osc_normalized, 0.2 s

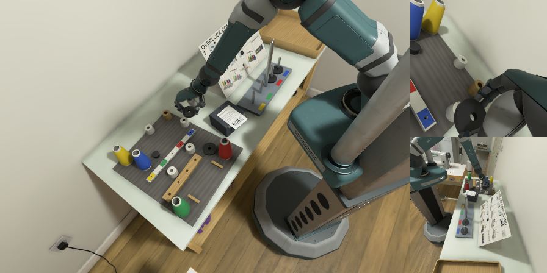R 418 475 914, 0 0 -100, 62 78 0, 54, tips 15 10 124, 21 79 125, 4 79 125. Base. Camera -209 528 1636, 54 -9 -83, -33 -94 -11

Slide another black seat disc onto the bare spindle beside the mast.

[0.035, -0.278, 0.054, 0.006, -0.006, -0.103, 0.19, 0.000, 0.000, 0.000, 0.000, 0.000, 0.000, 0.000, 0.000, 0.000, 0.000, 0.000, 0.000]
